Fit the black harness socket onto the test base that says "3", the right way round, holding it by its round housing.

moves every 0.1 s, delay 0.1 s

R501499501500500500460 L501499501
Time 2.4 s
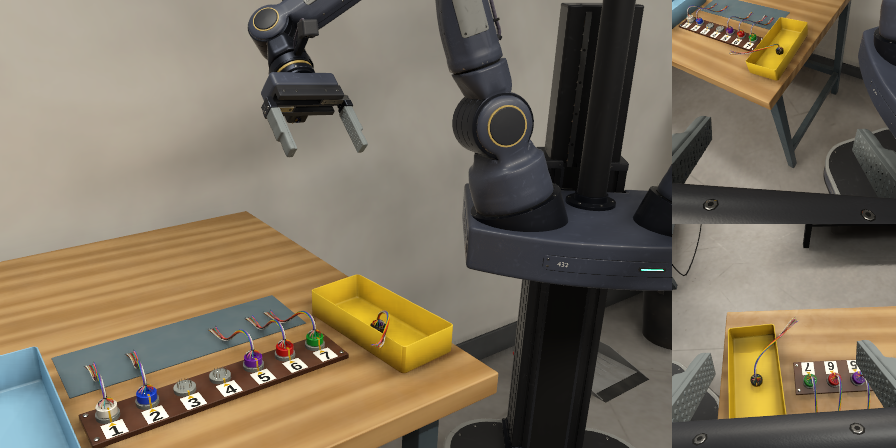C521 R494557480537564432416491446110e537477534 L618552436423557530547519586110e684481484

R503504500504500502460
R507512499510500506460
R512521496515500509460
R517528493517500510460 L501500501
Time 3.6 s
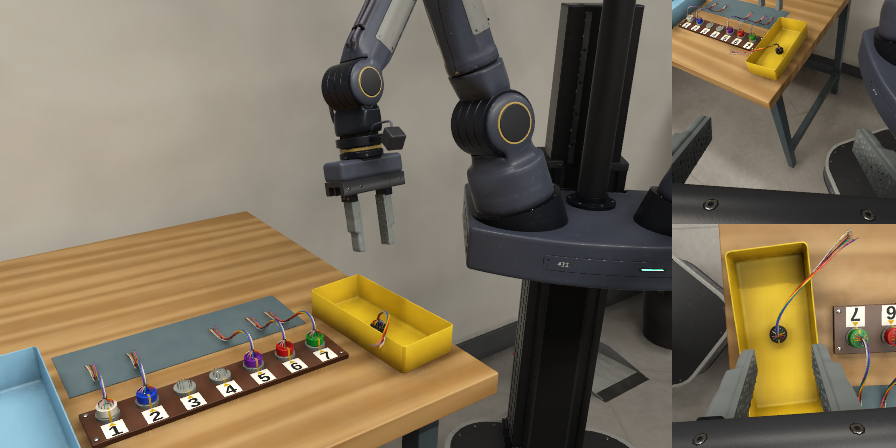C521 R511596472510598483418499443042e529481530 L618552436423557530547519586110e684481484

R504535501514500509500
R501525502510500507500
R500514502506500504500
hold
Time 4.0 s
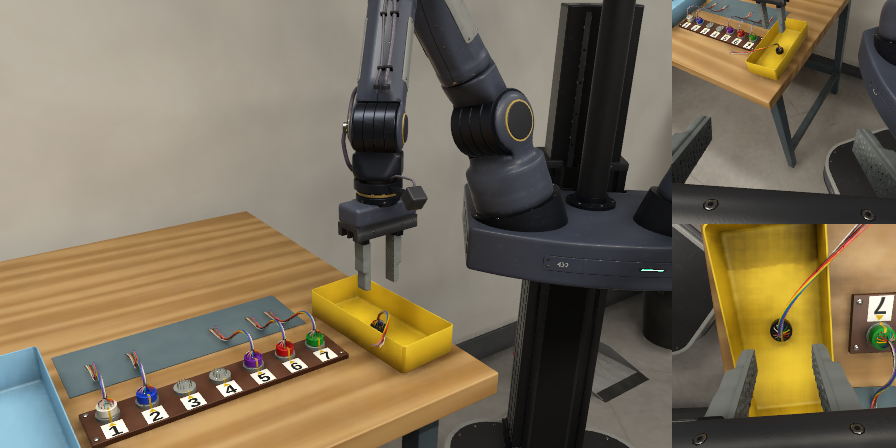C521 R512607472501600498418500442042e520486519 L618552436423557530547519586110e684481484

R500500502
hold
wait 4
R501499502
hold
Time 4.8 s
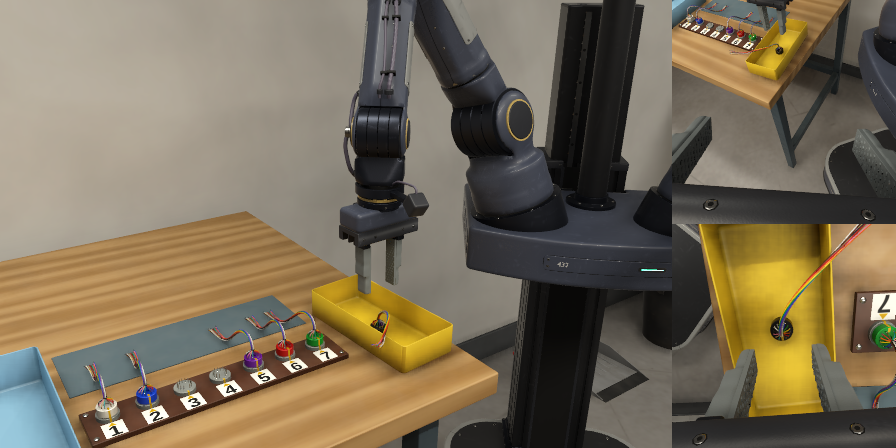C521 R512607472501600499418500442042e520486519 L618552436423557530547519586110e684481484

hold
R500501501
R501510501
R501521501500499500500
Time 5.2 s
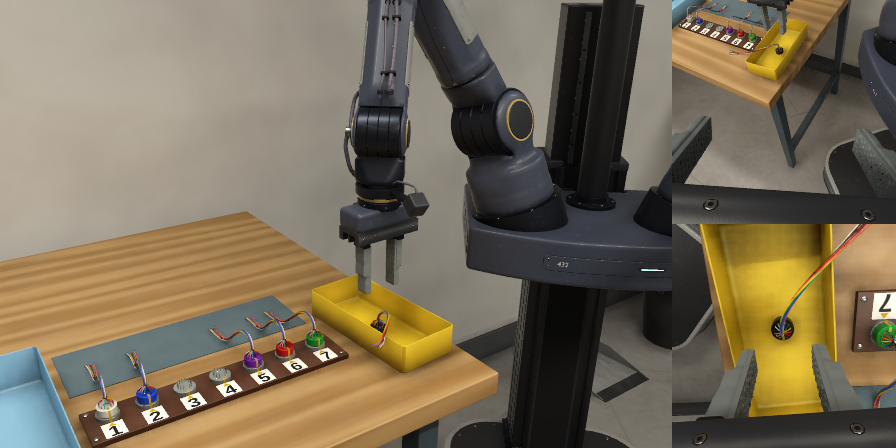C521 R512609473501600499418500442042e519486518 L618552436423557530547519586110e684481484

R501532501e481517479
R501537502500499500500e479521474
R501531501500499500500e484519477
R501521501e491513482
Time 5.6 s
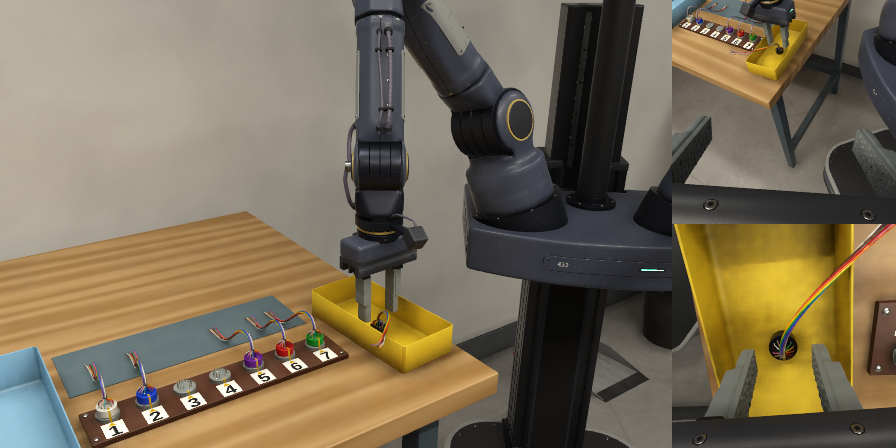C521 R512621473501600499419501441042e513492511 L618552436423557530547519586110e684481484

R500510501e496507491
R500503501500500501500e499502496
hold
R501499501500500500460
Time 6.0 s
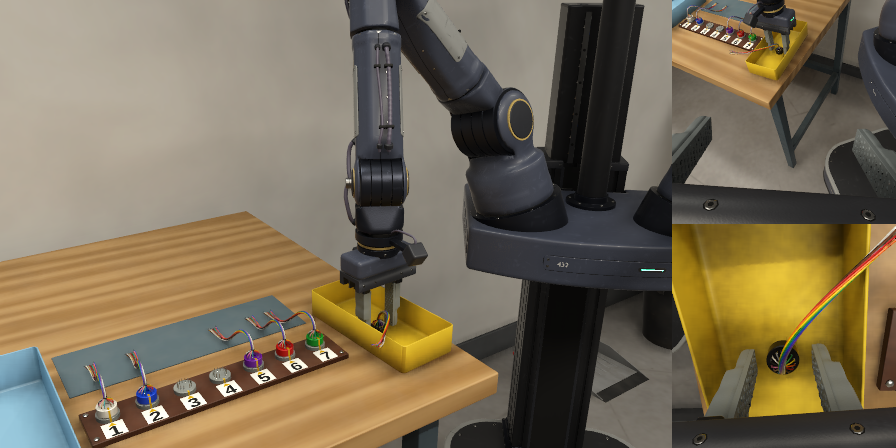C521 R512625473500600500419500441042e511496506 L618552436423557530547519586110e684481484

R501499501500500500460
R500499501500500500460
hold
hold
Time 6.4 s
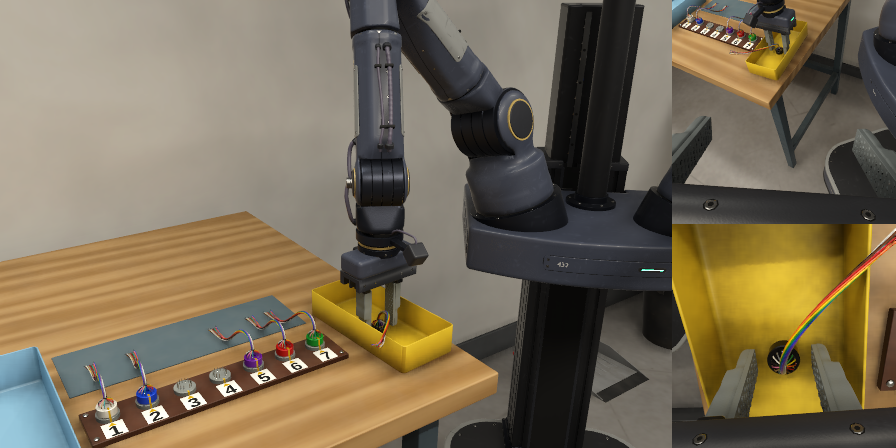C521 R512625473501600500419500441034e511496506 L618552436423557530547519586110e684481484

R501499500500500500473
hold
hold
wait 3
R500489501
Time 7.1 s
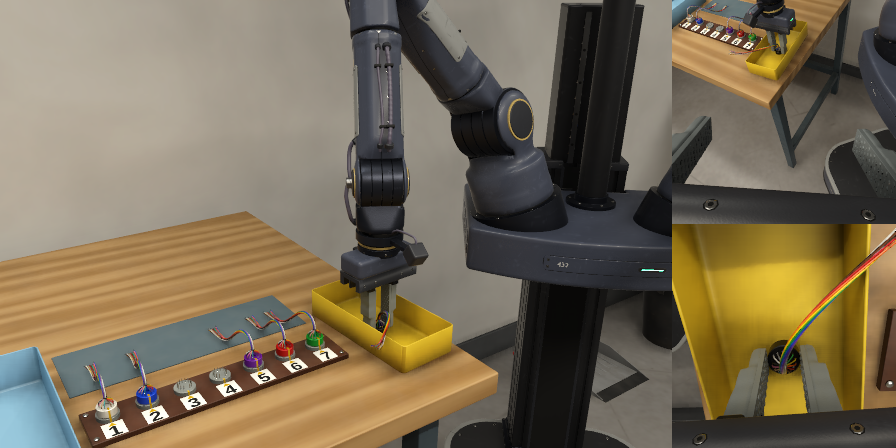C521 R512625473501600500419500441024e511496506 L618552436423557530547519586110e684481484

R498478500499499501500
R496464498498492502500
R493455495498485503500
R487452491497482505500
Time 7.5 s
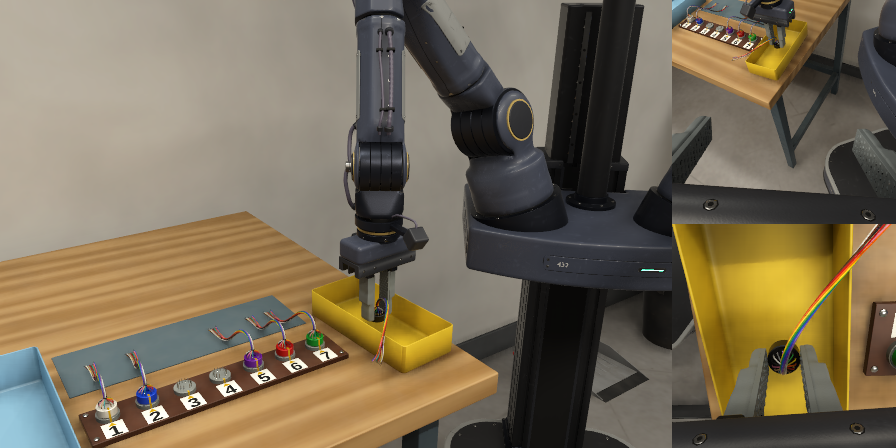C521 R511615472499600498424498435024e517488516 L618552436423557530547519586110e684481484

R481456487496481506500
R476467484496482507500
R475477482496482507500
R475486483496483508500
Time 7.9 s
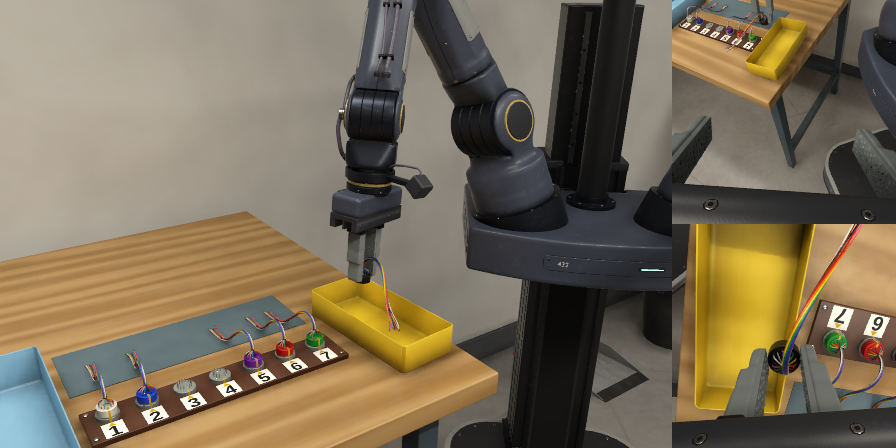C521 R503599466491599492444488418024e523484523 L618552436423556530547519586110e684481484

R477490485496483509500
R478494486496483510500
R481496486496483510500
R483497488497483510500
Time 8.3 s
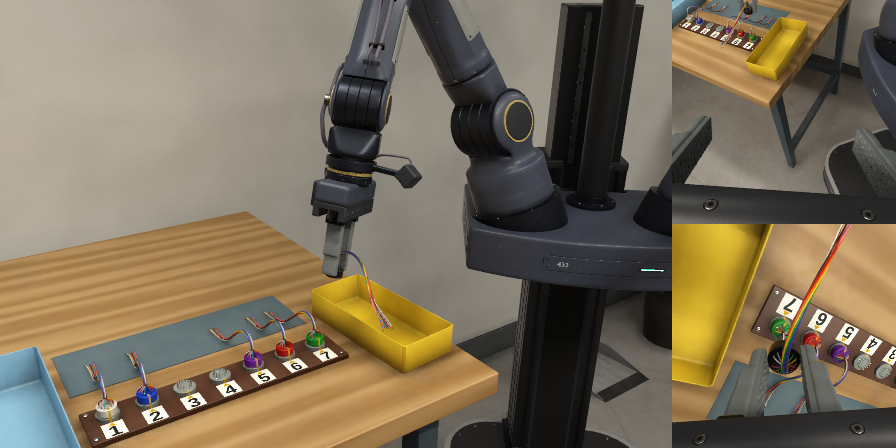C521 R494596460483597484464479409024e522484523 L618552436423557530547519586110e684481484

R484497489497483510500
R485497490498484510500
R485497491498484511500
R486497491499483511500e495503499
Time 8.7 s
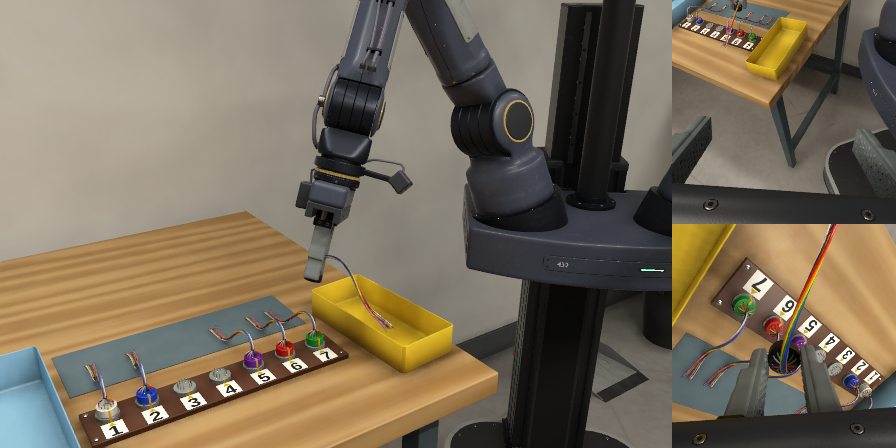C521 R487595455475594476490473404024e521485522 L618552436423557530547519586110e684481484

R487497491500483511500e495503499
R488497492501484511500e496503498
R489497492501484511500
R489497492502483511500
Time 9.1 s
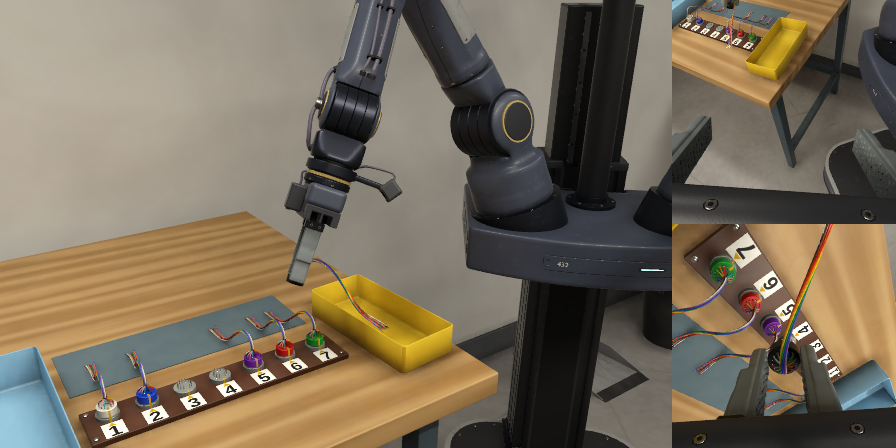C521 R482594451467589469517473405024e520486522 L618552436423557530547519586110e684481484

R489497493503483510500
R489497493505484510500
R489497494505484509500
R490498494506484509500
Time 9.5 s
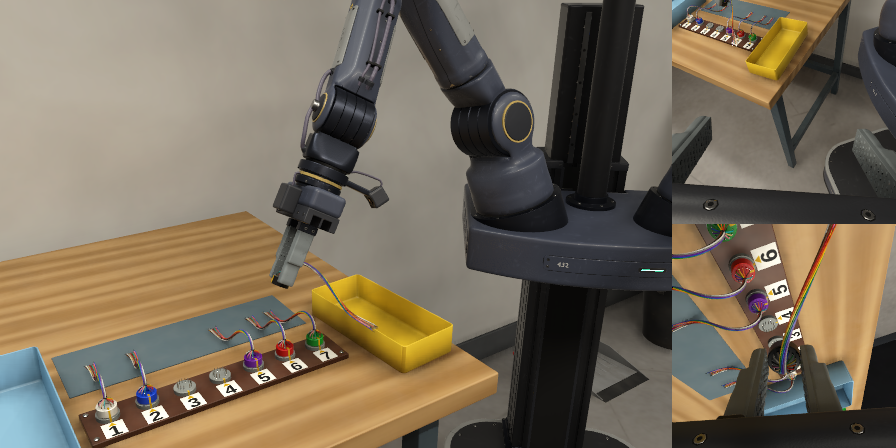C521 R477593448463586465542482411024e518487520 L618552436423557530547519586110e684481484

R490498494507483508500
R492498494508483507500
R491498494508483506500
R492498495508484505500
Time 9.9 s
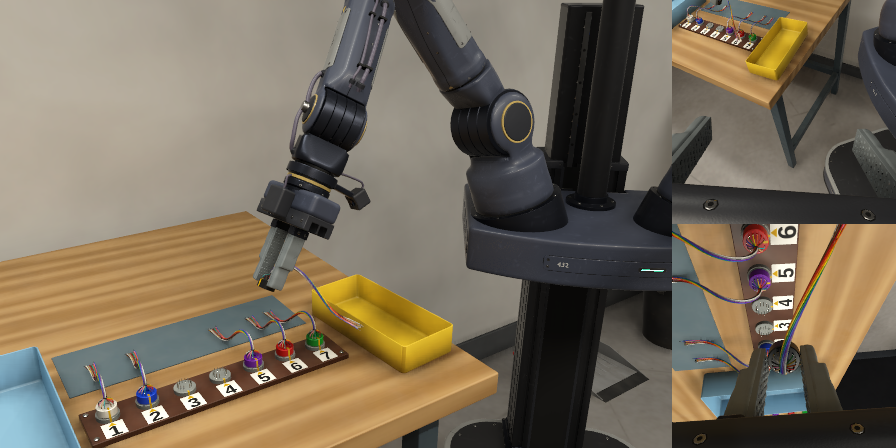C521 R473593445462585464564496423024e516489519 L618552436423557530547519586110e684481484

R492499495509484505500
R491499495510483504500
R492499495510484503500
R492498495511483501500
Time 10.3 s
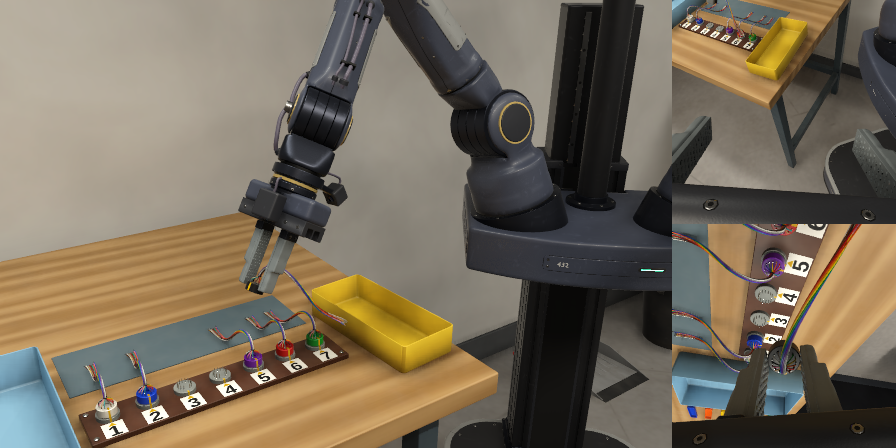C521 R469593443464587466580510440024e512492519 L618552436423557530547519586110e684481484

R492498495511483501500
R492499495511483500500
R492500495510484500500e484516497
R491499495510484499500
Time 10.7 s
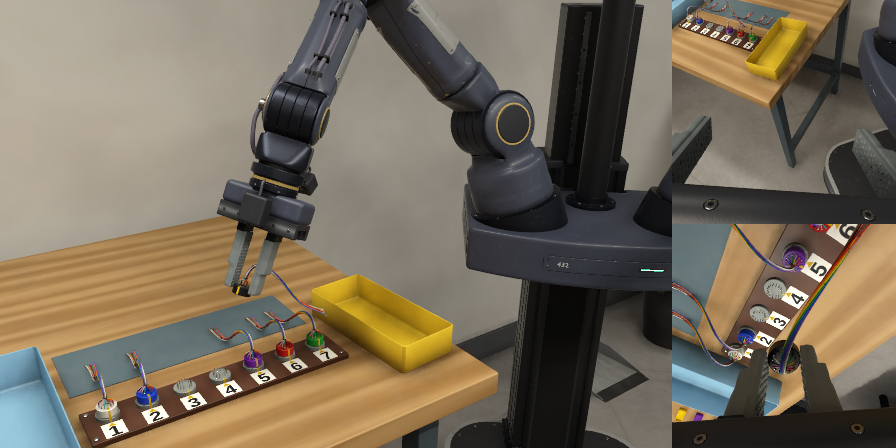C521 R465593440471592473592519466024e505498518 L618552436423557530547519586110e684481484

R491500495510483498500
R491501495510483498500
R491502494510483498500
R490503494509483497500
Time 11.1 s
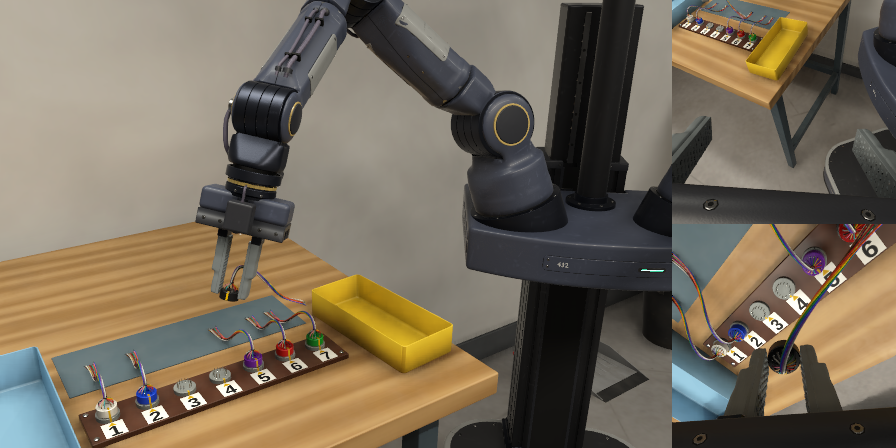C521 R461593438479596480597519488024e500503516 L617552436423557530547519586110e684481484

R490504494509483496500
R490507494509483496500
R490509493508483496500
R489514493507482496500
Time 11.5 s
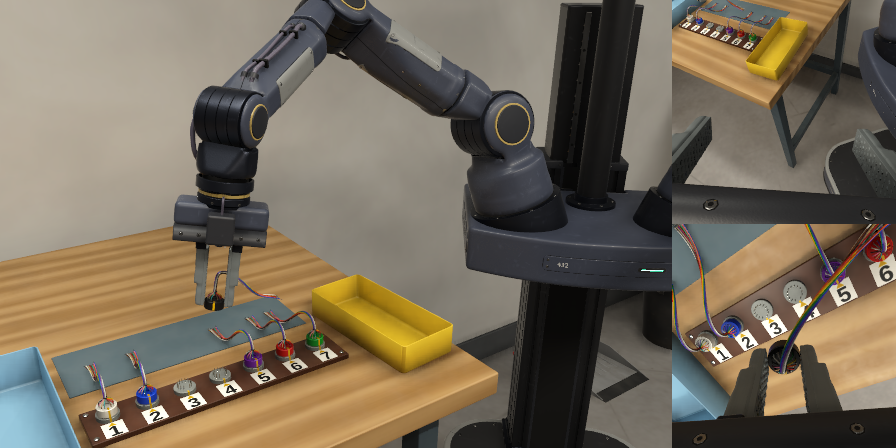C521 R457595435488599489598514515024e495513510 L617552436423557530547519586110e684481484

R489518493507482496500
R491524494506482496500
R493528495505482497500
R495526497503486498500
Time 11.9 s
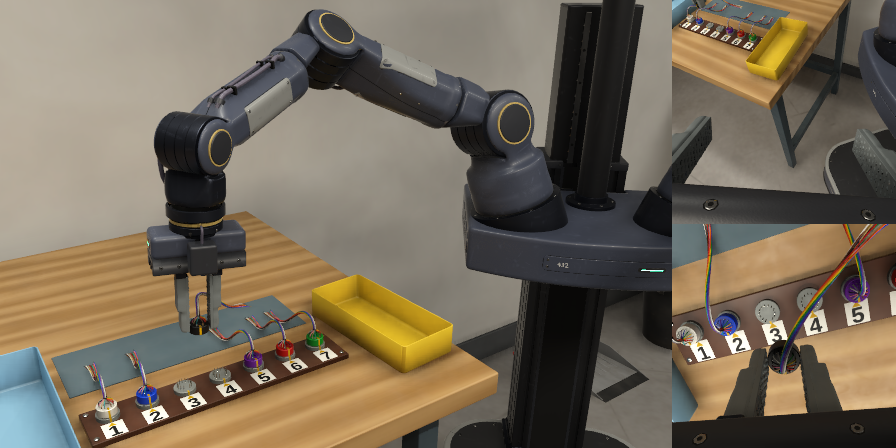C521 R452603432496600497592505540024e491525501 L617552436423557530547519586110e684481484

R497522498502490499500
R499512500
hold
hold
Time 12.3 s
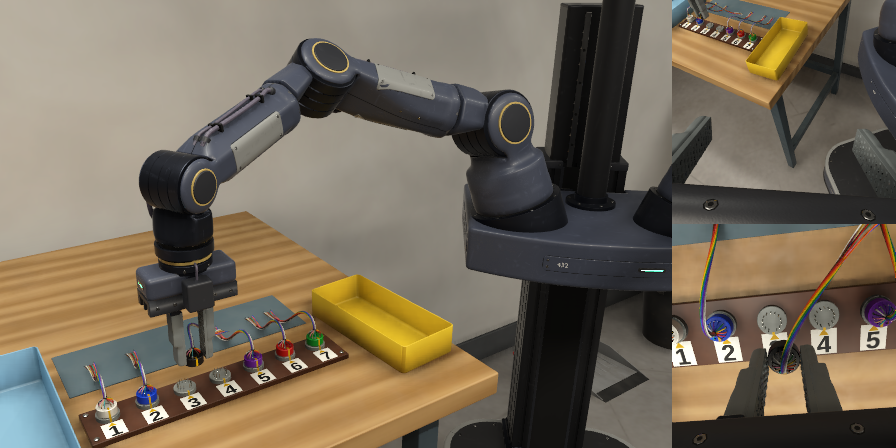C521 R451612431499600500585501553024e490533497 L617552436423557530547519586110e684481484

hold
hold
R501499501500499500500
hold
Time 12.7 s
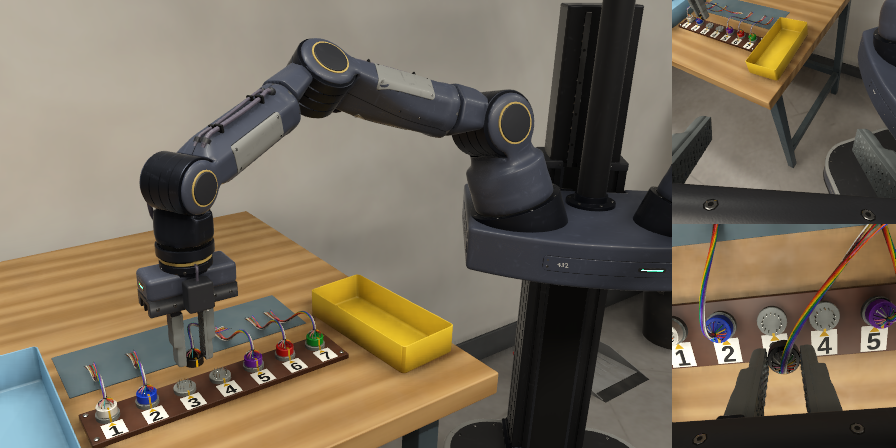C521 R451612431499600500585501553024e490533497 L617552436423557530547519586110e684481484

hold
R496504502
R491510504500499500500
R490514505
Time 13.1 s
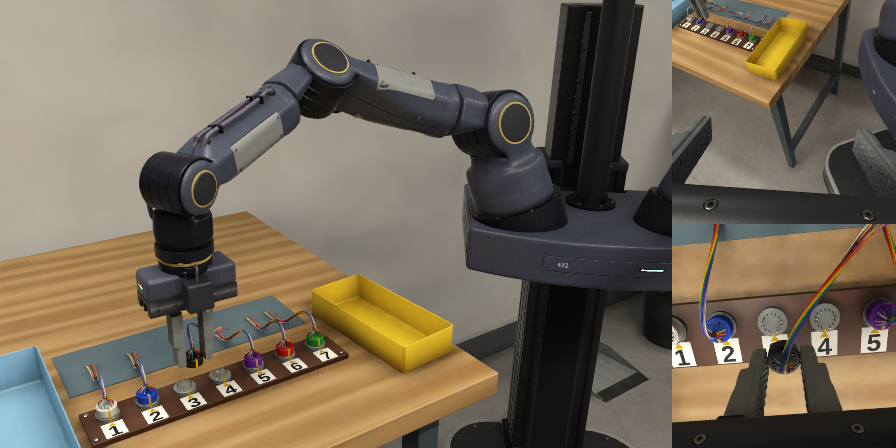C521 R450613431499600500584501554024e490534496 L618552436423557530547519586110e684481484

R493513505500499500500
R497510503
R499506501
hold
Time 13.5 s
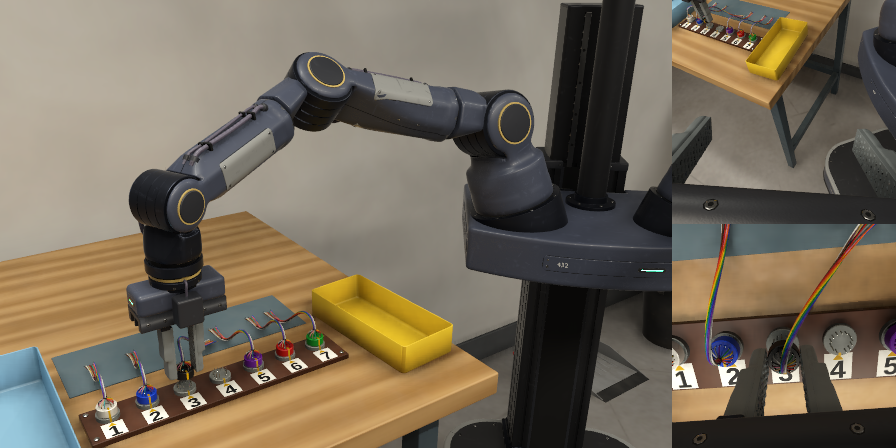C521 R447618433499600500583500555024e489538496 L617552436423557530547519586110e684481484

R501500500
hold
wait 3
R502498501
hold
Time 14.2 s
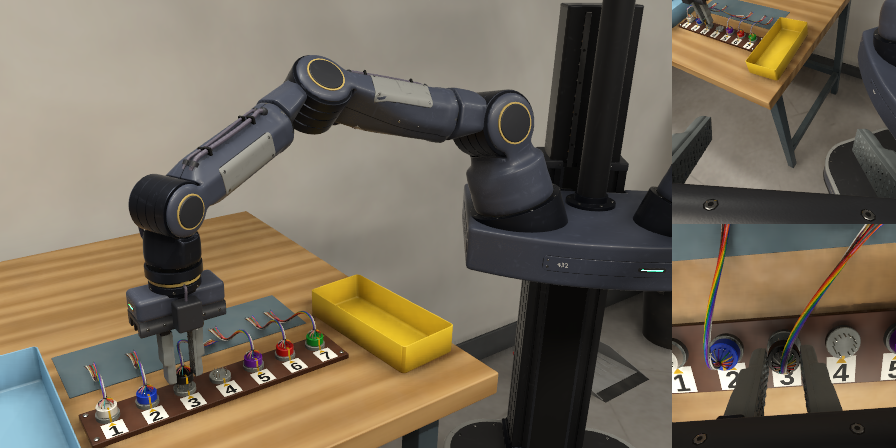C521 R447619433499600500583501555024e489539496 L617552436423557530547519586110e684481484

R501498501
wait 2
R501500501500499499500
hold
R501502501
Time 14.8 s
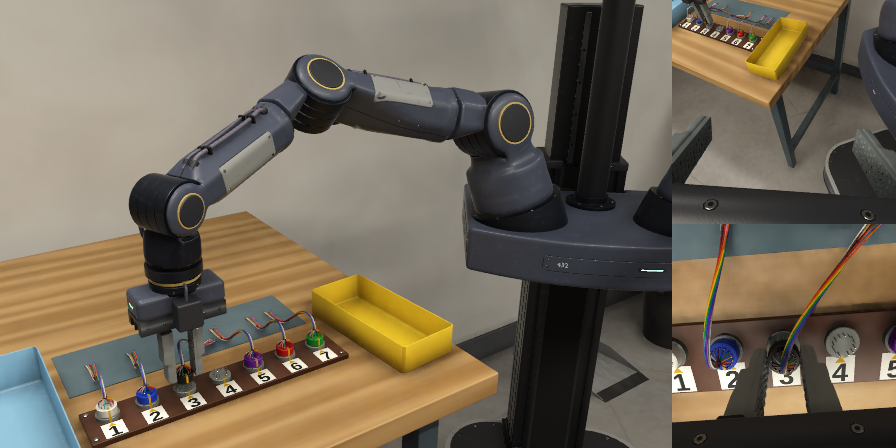C521 R447619433500600500583500555024e489539496 L617552436423557530547519586110e684481484

R501503501
R501505501e498507500
R501507501
R501511501
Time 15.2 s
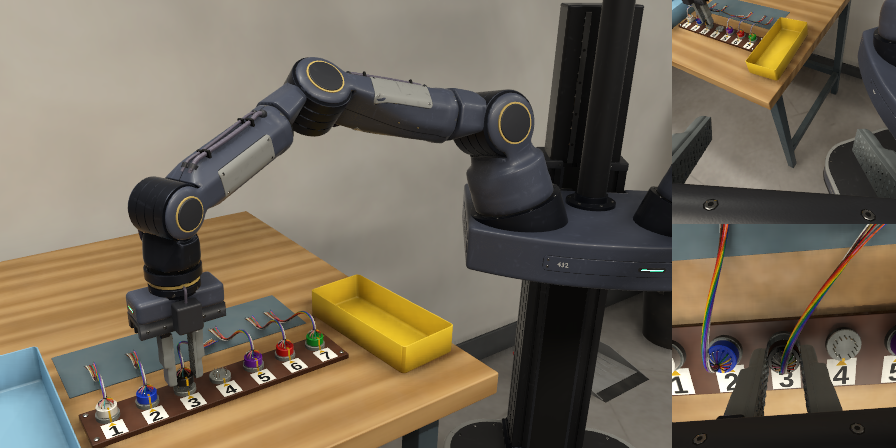C521 R446621433500600500583500556024e488541496 L618552436423557530547519586110e684481484

R501514501
R501515501
R501515501
hold
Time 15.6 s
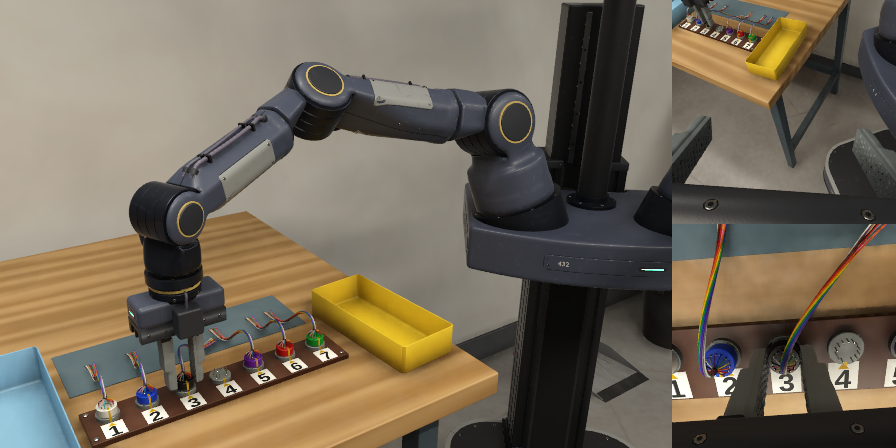C521 R446622433500600500583500556025e488542495 L618552436423556530547519586110e684481484

hold
hold
R501503501
R501498501
R501497501
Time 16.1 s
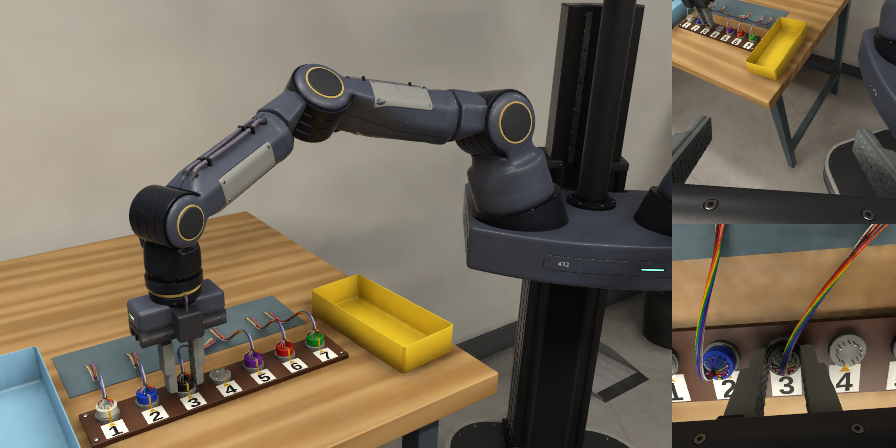C521 R446623433500600500583500556025e488542495 L618552436423557530547519586110e684481484

hold
hold
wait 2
R501498501500500500516
hold
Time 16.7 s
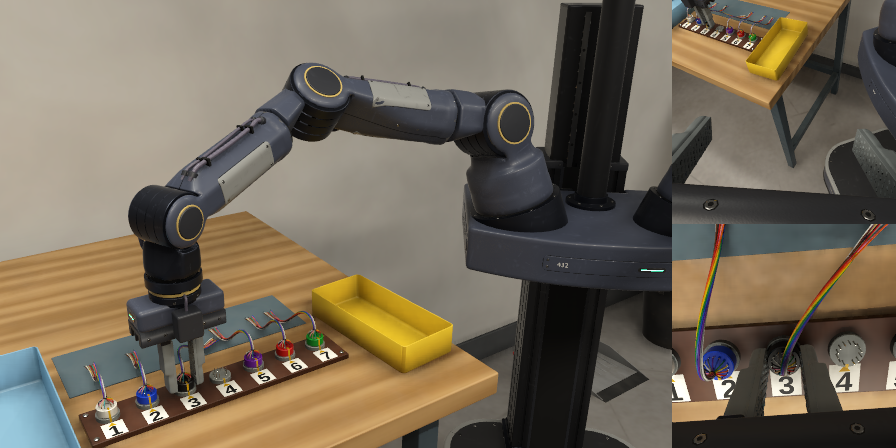C521 R446623433500600500583500556025e488542495 L617552436423557530547519586110e684481484

hold
hold
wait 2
R502498501
R502490501
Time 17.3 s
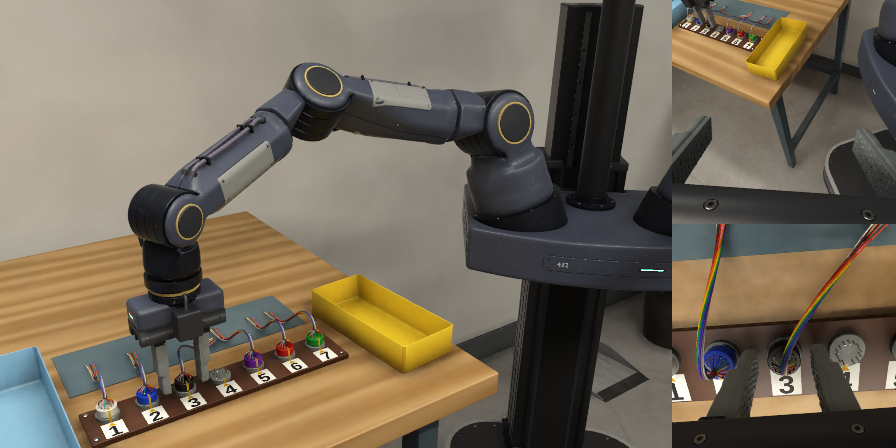C521 R446623433500600500583500556041e488542495 L617552436423557530547519586110e684481484

R501479501
R502465501498500503500
R504454503495500506500
R511454510492500509500e504452535
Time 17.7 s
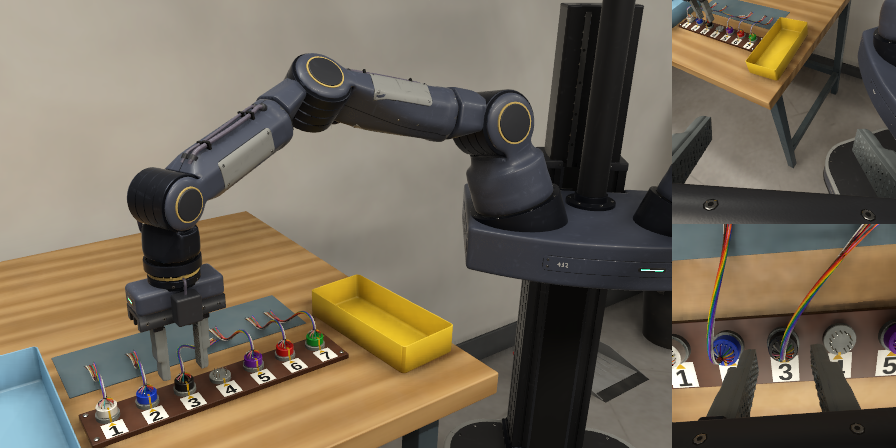C521 R447615433499600499583501556041e489536497 L617552436423557530547519586110e684481484

R517460516491500511500
R517471515490500512500
R513480510490500511500
R508491505493500507500
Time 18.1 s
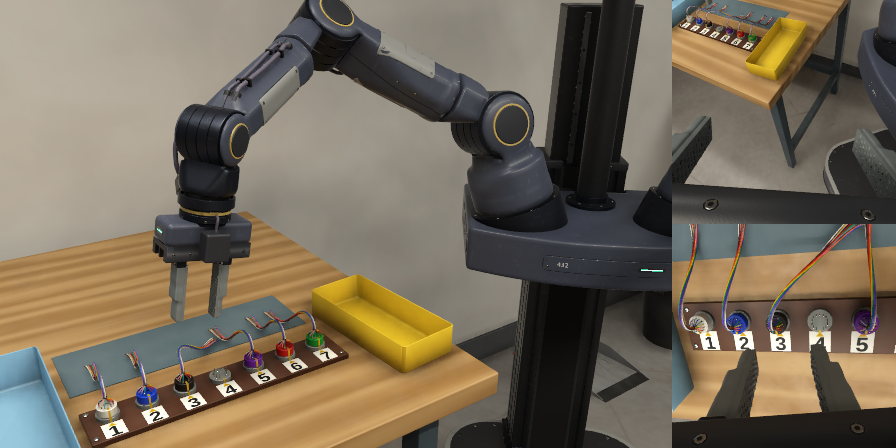C521 R452599437484598487581521554041e492516512 L618552436423557530547519586110e684481484

hold
hold
R500499501
hold
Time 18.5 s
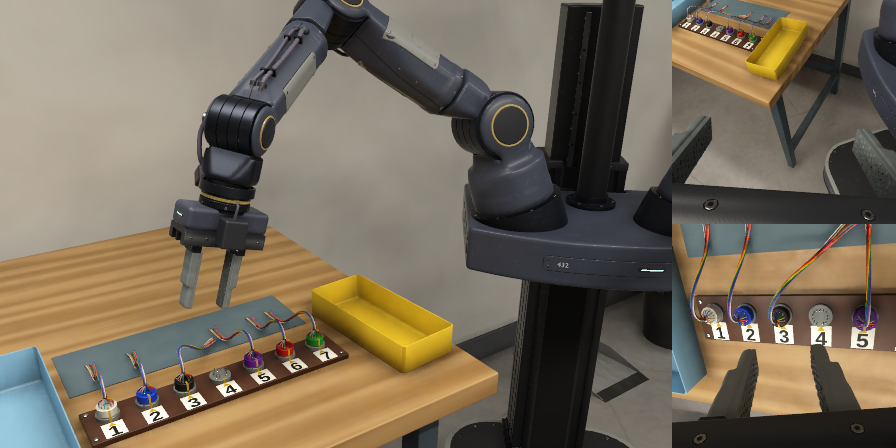C521 R454597438478596481580529553041e495511516 L617552436423557530547519586110e684481484

hold
hold
hold
hold
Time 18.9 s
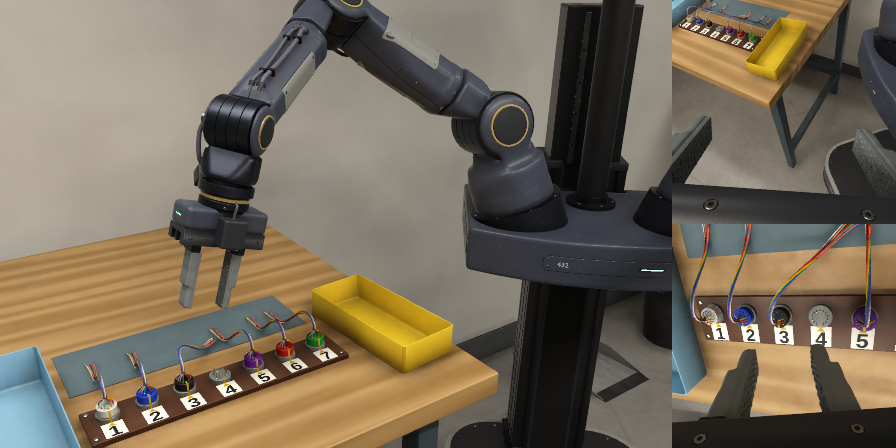C521 R453597438478596481580529553041e495511516 L617552436423557530547519586110e684481484

hold
hold
hold
hold
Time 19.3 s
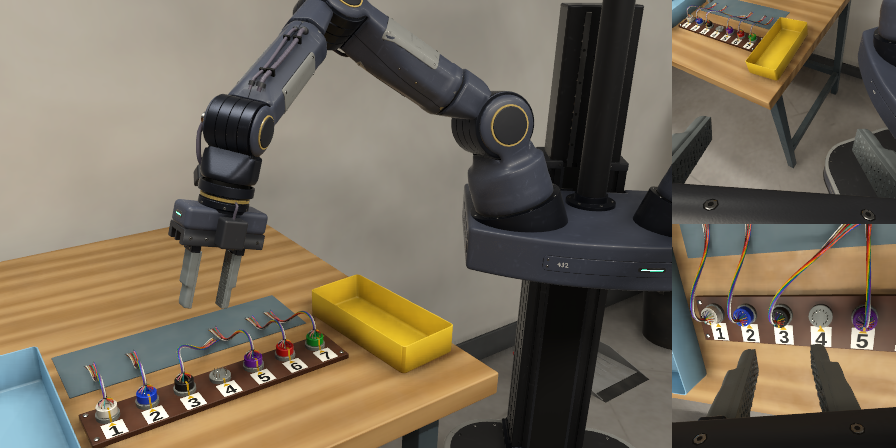C521 R453597438478596481580529553041e495511516 L617552436423557530547519586110e684481484

done
